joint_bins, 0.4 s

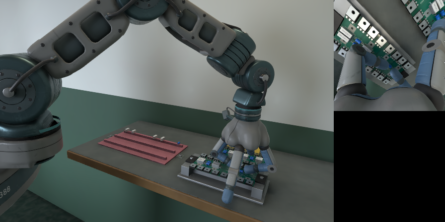R joints -2 -9 45 83 -3 51 47, 684 102 24, 3 4 -100, 83 -56 0, 12, tips 0 -15 127, 122 0 140, 0 16 127, -122 0 140. Torso joints 557. Base. Camera 455 -417 341, 6 96 -27, 100 -6 3

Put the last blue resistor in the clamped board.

128 128 125 128 128 132 128 20 128 128 128 128 128 127 128 128 128 128 128 128 128 128 128 128
